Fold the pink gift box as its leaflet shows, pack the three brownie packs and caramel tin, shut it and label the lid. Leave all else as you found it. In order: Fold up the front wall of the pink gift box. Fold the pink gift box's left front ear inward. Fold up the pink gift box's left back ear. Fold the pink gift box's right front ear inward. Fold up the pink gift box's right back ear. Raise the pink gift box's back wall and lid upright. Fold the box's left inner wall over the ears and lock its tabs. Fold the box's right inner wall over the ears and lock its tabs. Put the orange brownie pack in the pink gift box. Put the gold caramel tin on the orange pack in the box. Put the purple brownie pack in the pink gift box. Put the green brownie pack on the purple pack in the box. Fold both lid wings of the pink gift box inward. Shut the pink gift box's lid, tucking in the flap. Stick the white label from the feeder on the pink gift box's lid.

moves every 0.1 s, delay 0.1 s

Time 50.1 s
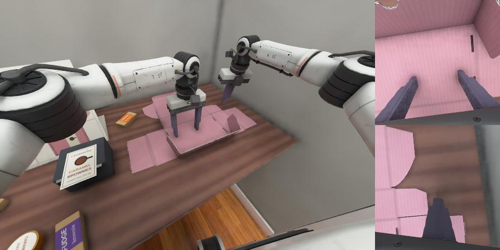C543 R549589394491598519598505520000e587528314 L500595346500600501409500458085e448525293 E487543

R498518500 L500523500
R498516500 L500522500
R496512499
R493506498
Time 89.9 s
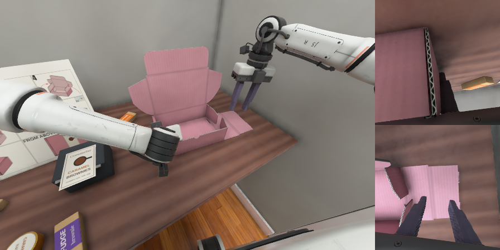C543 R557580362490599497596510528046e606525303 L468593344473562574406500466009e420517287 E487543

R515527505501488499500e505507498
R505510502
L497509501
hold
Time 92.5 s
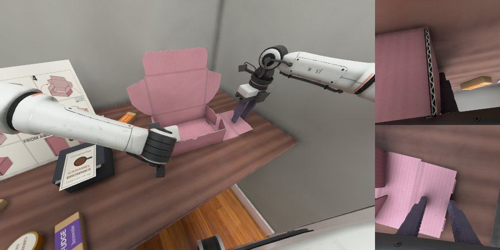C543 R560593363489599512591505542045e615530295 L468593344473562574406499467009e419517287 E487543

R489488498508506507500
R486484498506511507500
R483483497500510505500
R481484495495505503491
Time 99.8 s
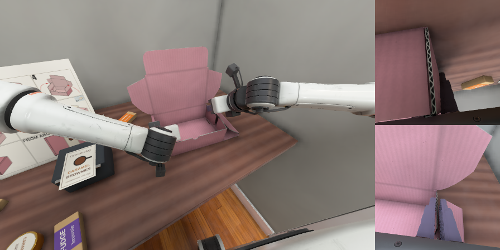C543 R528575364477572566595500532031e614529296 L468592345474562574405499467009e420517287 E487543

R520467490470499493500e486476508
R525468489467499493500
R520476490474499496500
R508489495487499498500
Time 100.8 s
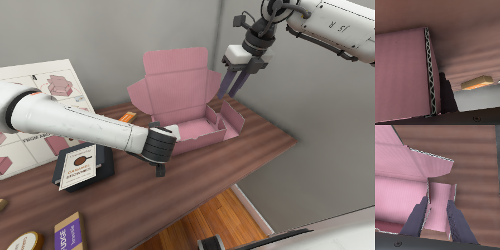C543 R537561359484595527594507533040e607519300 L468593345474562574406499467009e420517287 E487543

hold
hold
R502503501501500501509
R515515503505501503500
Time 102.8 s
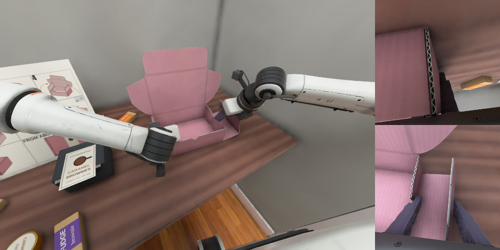C543 R539590358485586548595498533060e617532294 L468593344473562574406499467009e419517287 E487543

R492489497503500491490
R492489497502500492490
R491492496501499494500
R493496497
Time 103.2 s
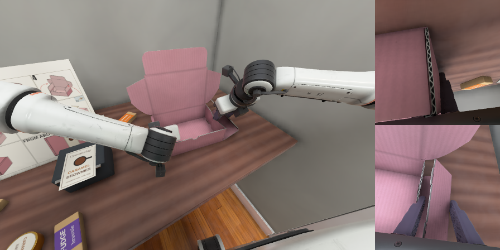C543 R537585357497585552594484532051e611528299 L468593344473562574406499467009e420517287 E487543

hold
R497502499499499501500
hold
R496501499499499501517
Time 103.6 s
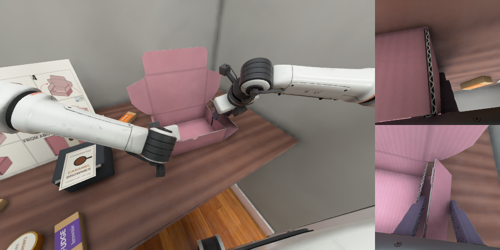C543 R537585357497585552593484532051e610528300 L468593344473562574406499467009e420517287 E487543

R490499498497500506500
R482497497496500511535
R477497496495499515500
R475496497495499517539
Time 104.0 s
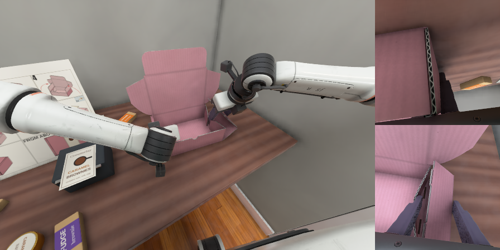C543 R532583356487586549595496532084e611529299 L468593344473562574406499466009e420517287 E487543

R475493500495499518500
R475491501494499519500
R478493502494499520500
R483494505495500520500
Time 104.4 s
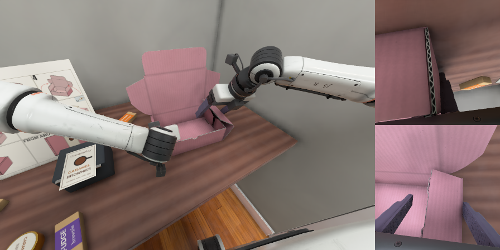C543 R522579356464583543592523532102e614531297 L468593344473562574406499466009e420517287 E487543

R486493507495500519500
R488493509496500519500
R492494510496501519500
R497495510496501518480
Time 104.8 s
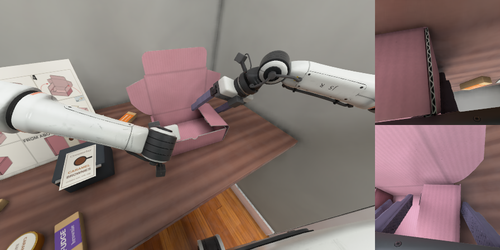C543 R518576359443573538582550528102e618535293 L468593344473562574406499466009e420517287 E487543

R502499510497500513500
R505504509498500506460
R506507507499500502500
R506508505500500501460
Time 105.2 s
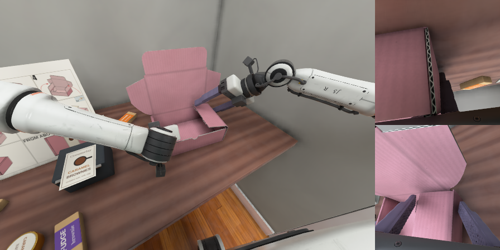C543 R520577363435567536576560526069e621538290 L468593344473562574406499466009e420517287 E487543

R506506503501500500477e503498497
R504506501501499499500
R502504501500500499500
hold
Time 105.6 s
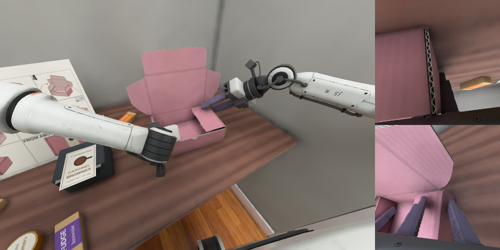C543 R522579364435567537576559527046e622538289 L468593344473562574406499466009e420517287 E487543

hold
R499508502506502495496
R499513503511505491500
R498511501512505490500
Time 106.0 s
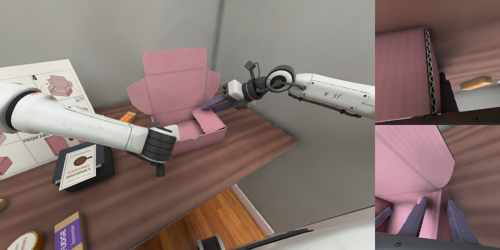C543 R522581364441567545581552528042e622537289 L468593345473562574406499467009e420517287 E487543

R498508501511503490497
R498507501510503490500
R497507502510503489497
R498507502514503487500
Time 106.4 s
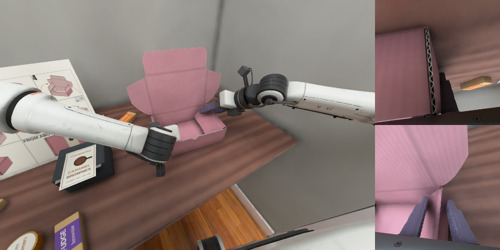C543 R522583365455567559589533531037e619538291 L468593345473562574406499466009e420517287 E487543

R498508501517502485500
R499509502516502485497
R500507503514501487483
R503505503509500491500
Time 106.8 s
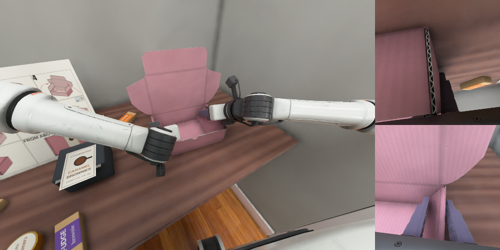C543 R522585366471558576595505532023e615540296 L468593344473562573406499466009e420517287 E487543

R503504502503499495490
R507504503500500497490
R508504504499501498490
R508504504499501498490
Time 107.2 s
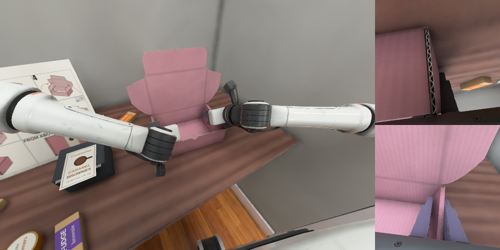C543 R523585366471556577594503534020e616541296 L468593345473562574406499466009e420517287 E487543

R507505504500501497490
hold
hold
hold
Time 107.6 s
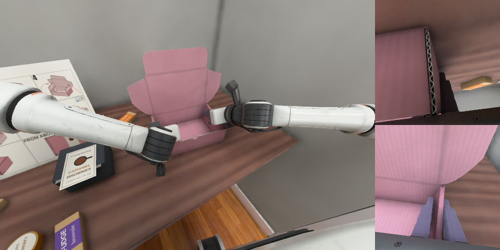C543 R524585366470556577594503534018e616541295 L468593345474562574406500467009e420517287 E487543

R505505504
hold
hold
R502505503500501496510
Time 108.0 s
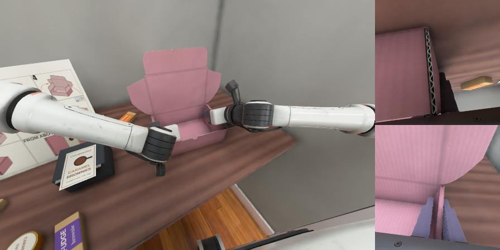C543 R524585366470556577594503534018e616541295 L468593345474562574406499467009e420517287 E487543

R499505502500501496508
R499508502
R499511502
R501510502
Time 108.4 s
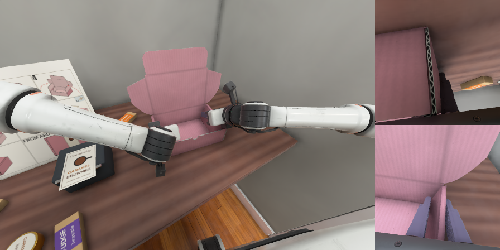C543 R523587366472557577594501534027e614541296 L468593345474562574406499467009e419517287 E487543

R501508501499501499500
R505504502
R509499504
R513497505
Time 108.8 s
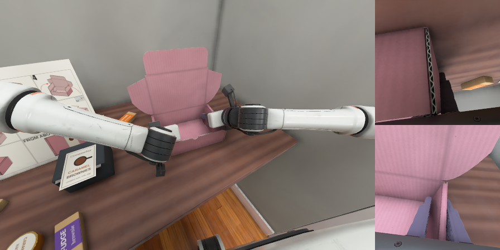C543 R524588366472558577594501534027e615542296 L469593345474562574405500468009e420517287 E487543

R514495507501501499482
R511495507
hold
R505498506e500495501
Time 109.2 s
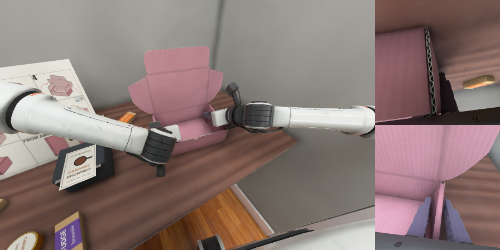C543 R525587366471558576594501535015e617541294 L469592345475561575405501468009e420517287 E487543

R503499505
R500497502501501499500
R499498501
R499498501
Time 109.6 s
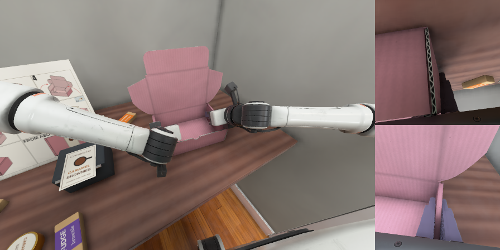C543 R525587366473558577594500533010e615540295 L469592345474561575406500467009e420517287 E487543

hold
hold
hold
R500507501
R501515501
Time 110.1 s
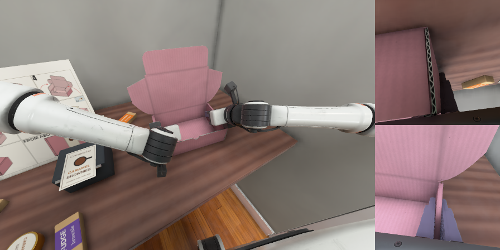C543 R525587367473557577594500533010e615541296 L469592345474561575406501467009e420517287 E487543

R501519501
R502522500
R503522501
R504522501
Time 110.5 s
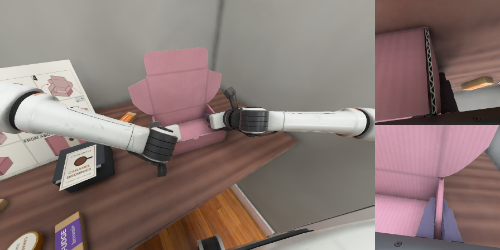C543 R525591367472557578594500533010e615542296 L469593345474562574406500466009e420518288 E487543

R504525501
R505526502
R505526503
hold
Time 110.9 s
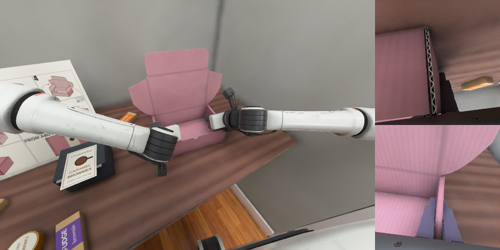C543 R525593367473560575594500534010e615542297 L469593345474562574406500466009e420518288 E487543

hold
R504517503503501502509 L496505501506501504510
R503510502503501502520 L497502502506500504521
R503503501 L498498503506500503500
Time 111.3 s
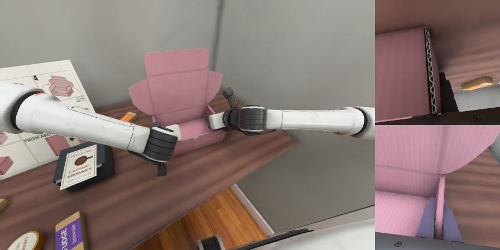C543 R525593366473561575594500533010e615542296 L469593345474562574406500466009e420517288 E487543

R502496501 L499495504
R501495501
hold
R500499501503499501500 L500501500
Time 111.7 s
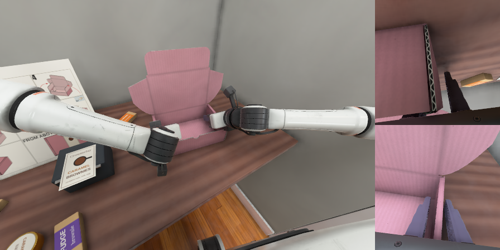C543 R526591366473559576594500533030e616542295 L469591345472559576406500466030e421517287 E487543

R500501500
hold
hold
R500500500 L501501499
R500496500e500493500 L501496499e500496501
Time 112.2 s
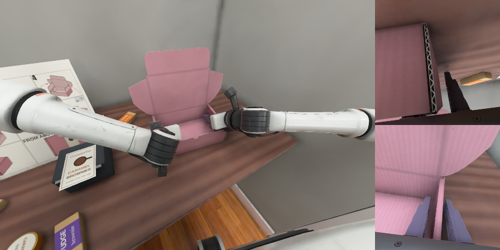C543 R526591366473558577594500534030e616542295 L469591345472558577406500466030e421517287 E487543

R500489500e500486500 L501489500e500489501
R500481500e500481500 L500482500e500482500
R500477500e501479499 L500478500e499479499
R500475500e501479499 L500476500e499478499
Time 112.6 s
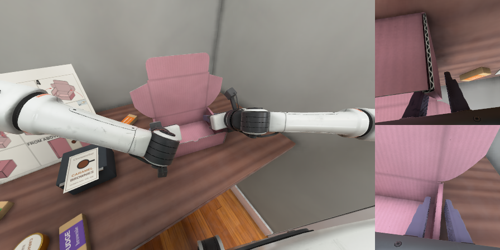C543 R526590366472557577594500534030e616540294 L469591345472558577406499466030e421516287 E487543

R500478500e500479500 L500478500e499479500
R500480500e500479500 L500479500e500478500
R500480500e500479500 L500479500e500479500
R500479500e500479500 L500480500e500479500
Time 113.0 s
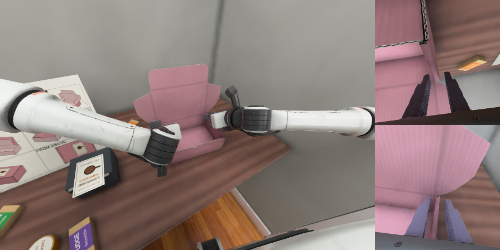C543 R526589366472557577594500534030e616540294 L469590345472558577406500466030e421515287 E487543

R500480500e500480500 L500480500e500480500
R500482500e500481500 L500482500e500481500
R500482500e500482500 L500482500e500482500
R500481500e500482500 L500482500e500482500
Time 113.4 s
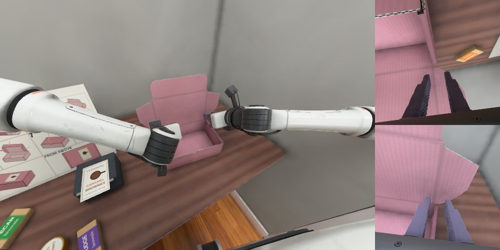C543 R526589366473557577594500534030e616540294 L469589345472558577406499466030e421515287 E487543

R500482500e500482500 L500482500e500482500
R500483500e500482500 L500482500e500482500
R500483500e500482500 L500482500e500482500
R500483500e500482500 L500483500e500482500
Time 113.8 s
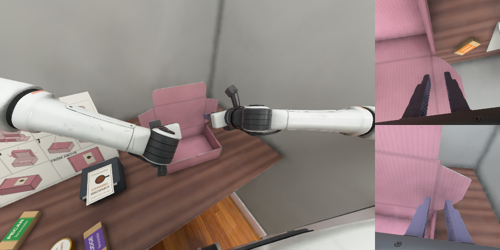C543 R526589366473557577594500534030e616540294 L469589345472558577406499466030e421515287 E487543

R500486500e500484500 L500486500e500485501
R500491501e499488500 L500492500e501489502
hold
hold
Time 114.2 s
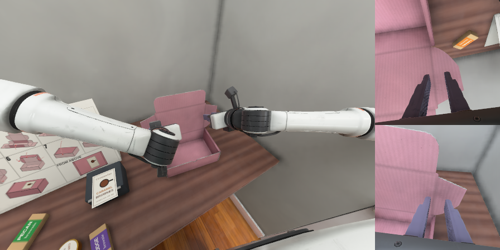C543 R526591366473557577594500534030e616542295 L469591345472557577406499466030e422518287 E487543

R500501500
hold
hold
R514502490492501498500 L492495493501491489511
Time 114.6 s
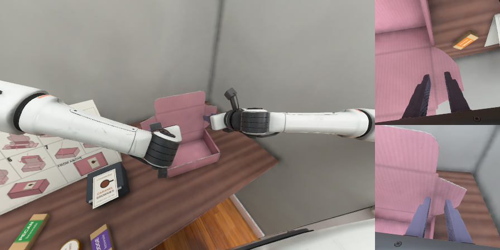C543 R526591366472557577594500534030e616542295 L469592345472557577406499466030e422517287 E487543

R528504480483502496500 L483491485503482478522
R535503474478502494500 L479489483503478475500
R537504471477502493500 L480490484503477476530
R536505473478502494500 L481493488503476476500
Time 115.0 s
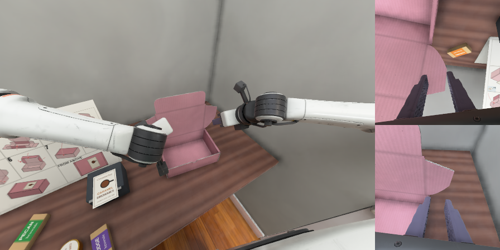C543 R540593356480579558595502530030e623536287 L461587339471565571426531441060e410520284 E487543

R530504476481502495500 L481495490503475477507
R517502486488501497500 L481496493503475478500
R505500495 L482497496504475478505
L483499498504474478500
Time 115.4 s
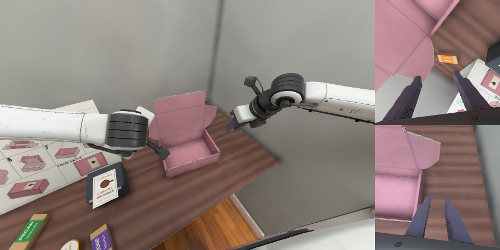C543 R548594349484589543596504529030e625535284 L453585335470572563467554422072e401524279 E487543

R500500500 L483500499504474479505
L483500500504474480500
L483500501504473481505
L483501502504472482500
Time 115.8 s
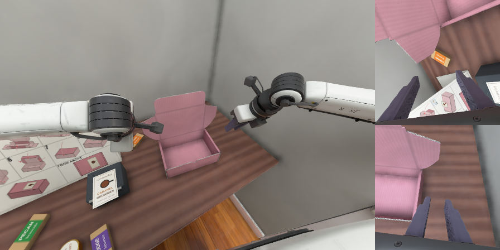C543 R548594349484589543596503528030e625535284 L445585335470578554517561422082e395529276 E487543

L484502503504472482504
L484503503504472482500
L484502503504471483504
L485503504504471484500
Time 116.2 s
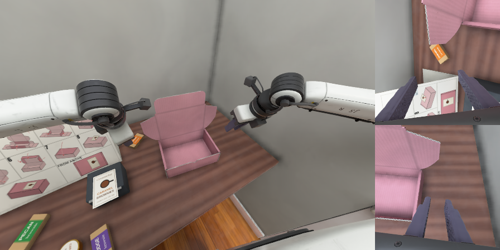C543 R548594349484589543596503528030e625535284 L438586336470584545563553444090e391534273 E487543

L486503505504471485504e498504498
L486505506504470486500
L487505507504470487503
L488507508503470487500
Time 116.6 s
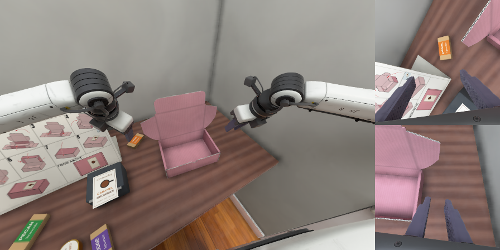C543 R548594349484589543596503528030e625535284 L432588339470588536591538482097e390537273 E487543

L490509510504469487503
L492511511504469488500
L493512513504469490500
L495514515503468490500
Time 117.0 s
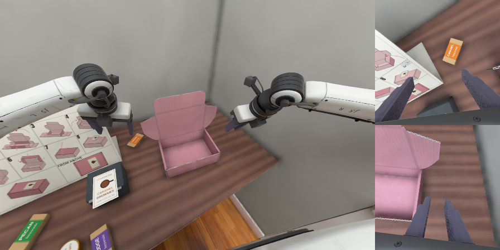C543 R548594349484589543596503528030e625535284 L428593344472592527594521528100e393541275 E487543

L497516518503468491503
L500521521504468492500
L504525524504468492500
L508530528503468492500
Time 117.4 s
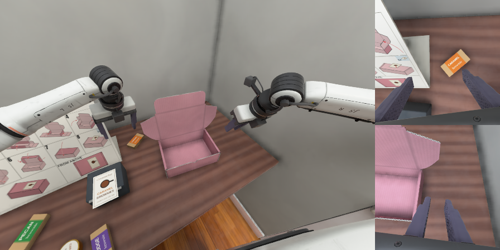C543 R548594349484589543596503528030e625535284 L428602353474595517571507570103e402546281 E487543

L509535530503468494500
L509541525503474496500
L506540519503481497500
L503525511502490498500
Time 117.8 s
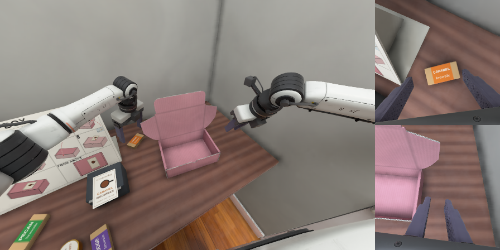C543 R548594349484589543596503528030e625535284 L432619363476597509538501593103e419552288 E487543

L501508504
L500500501501500500500
hold
hold
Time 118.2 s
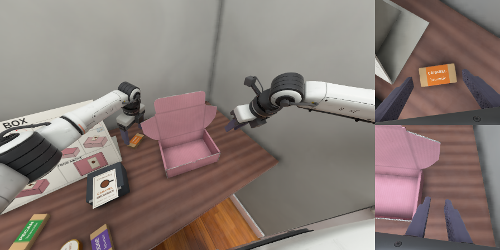C543 R548594349484589543596503528030e625535284 L432621364476597509535500594103e421553288 E487543

hold
L500500500
R500499500
R500499499 L500499500
R500499499
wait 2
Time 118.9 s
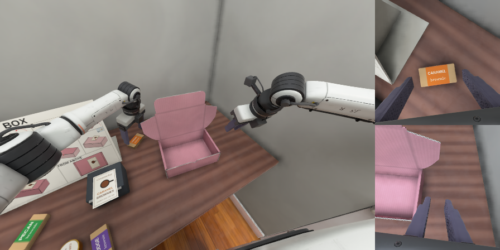C543 R548594349484589543596503528030e625535284 L432620364476597509535500594103e421553288 E487543

hold
L498511500
L497523500
L496529500
L497525500
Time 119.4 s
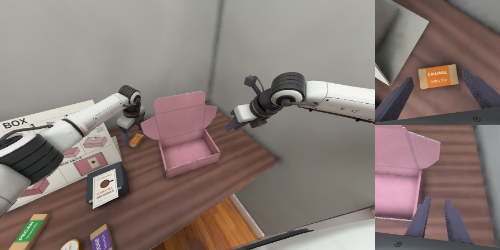C543 R548594349484589543596503528030e625535284 L431627364476597509535500594103e422556288 E487543

L498515500
hold
hold
L500500500500500500497
